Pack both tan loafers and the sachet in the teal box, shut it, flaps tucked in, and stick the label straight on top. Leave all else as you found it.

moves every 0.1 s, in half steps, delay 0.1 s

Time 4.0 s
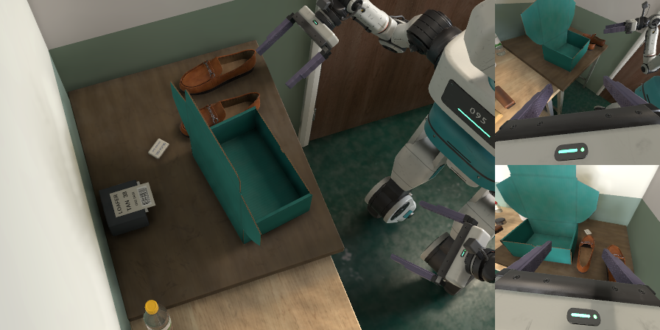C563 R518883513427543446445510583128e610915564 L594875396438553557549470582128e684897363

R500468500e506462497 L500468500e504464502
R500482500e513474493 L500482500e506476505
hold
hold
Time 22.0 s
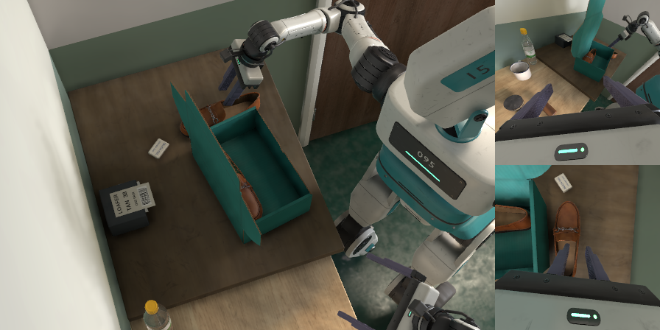C563 R485915510462592492471496595040e569880553 L560869362436553555546470583128e653889333

R486552496500498500500
R488542498
R494524499
hold
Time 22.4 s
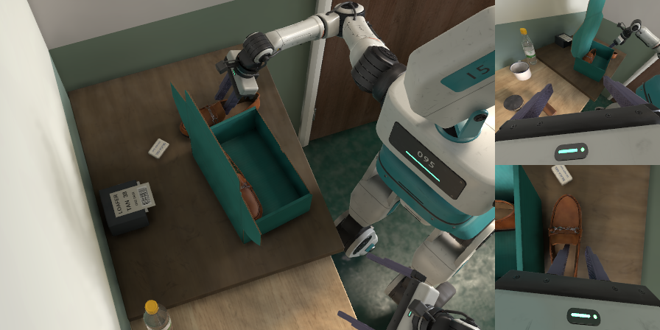C563 R482926510462592492470496595040e570882553 L560869362436553555546470583128e653889333

R498502498
hold
R498500500500500502460
hold
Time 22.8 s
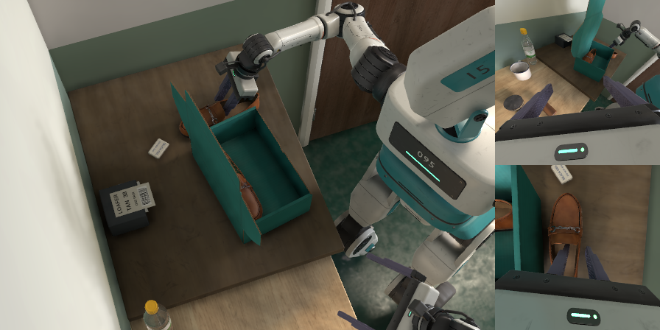C563 R482926510462592492470496595040e570883552 L560869362436553555546470583128e653889333

hold
hold
hold
hold
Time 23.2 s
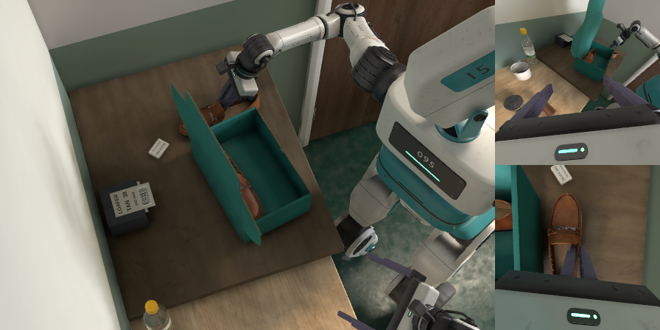C563 R482926510461592492470496595007e571883552 L560869362436553555546470583128e653889333

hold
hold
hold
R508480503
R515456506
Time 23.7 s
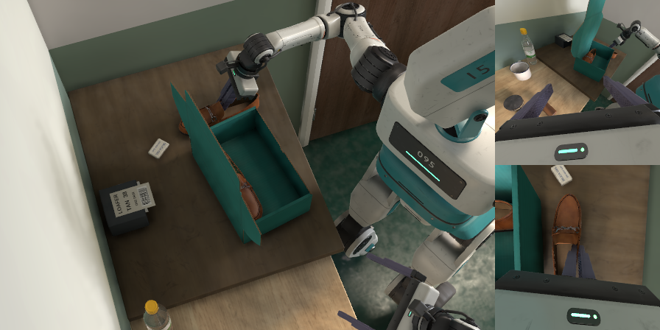C563 R482926510461592491470496595006e571883552 L560869362436553555546470583128e653889333

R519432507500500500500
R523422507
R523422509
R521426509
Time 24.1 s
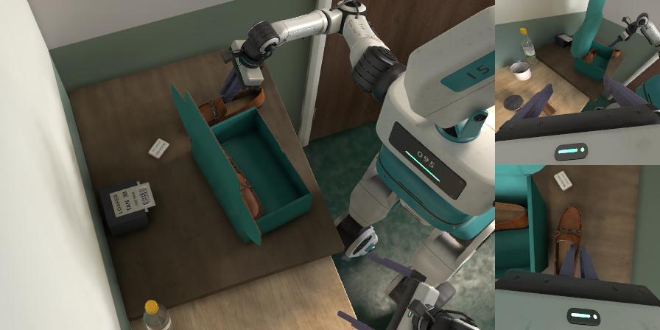C563 R487913511462592492470496595013e571881553 L560869362436553555546470583128e653889333

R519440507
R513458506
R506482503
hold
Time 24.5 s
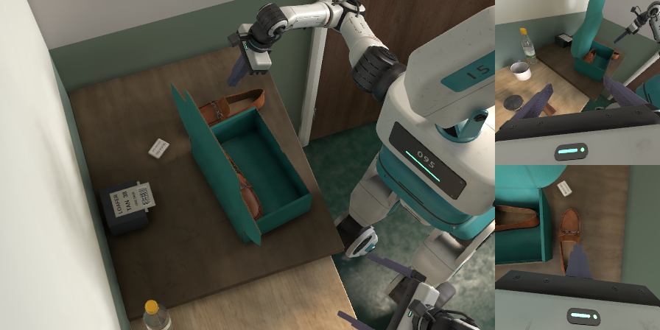C563 R491900513462592492470496595000e568879554 L560869362436553555546470583128e653889333

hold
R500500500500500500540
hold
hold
